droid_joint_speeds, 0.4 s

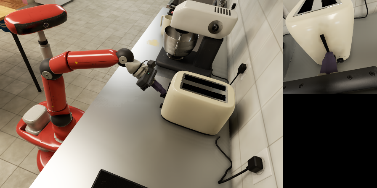R joints 58 -1 72 78 -17 47 21, 602 99 1002, 85 -1 -52, -1 -100 0, 0. Torso joints 192. Camera 630 -462 1538, -15 68 -72, 94 32 11

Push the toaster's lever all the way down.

[0.00, -0.02, -0.02, 0.01, 0.04, -0.01, -0.02, 1.00, -0.001]
